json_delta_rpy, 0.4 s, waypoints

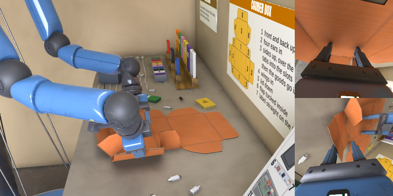R 537 -242 94, 0 62 -78, -22 76 61, 45. L 496 -36 20, 14 -53 -84, 97 25 0, 70. Base. Camera 683 -982 557, -14 91 -40, 99 12 -6

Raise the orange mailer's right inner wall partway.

{"right": {"position": {"x": -15.2, "y": 67.2, "z": 17.2}, "rotation": {"roll": -13.5, "pitch": 4.7, "yaw": 4.3}}, "left": {"position": {"x": 1.1, "y": -2.4, "z": -15.2}, "rotation": {"roll": 0.3, "pitch": -0.1, "yaw": 0.0}}, "base": {"forward": 0.0, "left": -0.1, "turn_left": 0.0}}
